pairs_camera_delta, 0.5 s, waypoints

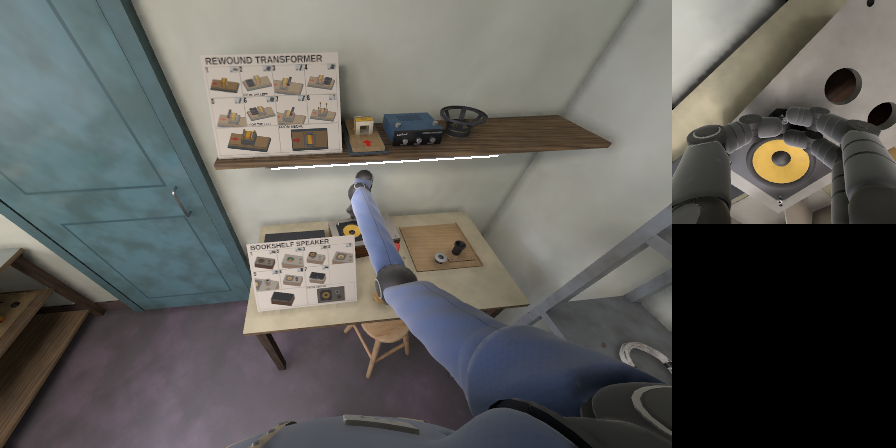R 121 -12 1220, 0 70 72, 83 40 -39, 1, tips 0 -13 158, 15 11 160, -15 10 160. Base. Head -5 45. Camera 1752, 0 -70 -71

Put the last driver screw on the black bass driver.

position x=+1 y=+2 z=+2 rotation rx=+0.1 ry=+0.0 rz=+0.0 grip=-1 thumb thumb_x=+0 thumb_y=+0 thumb_z=+0 index index_x=+0 index_y=+0 index_z=+0 middle middle_x=+0 middle_y=+0 middle_z=+0 | base forward=+0 left=+0 turn_left=+0.0
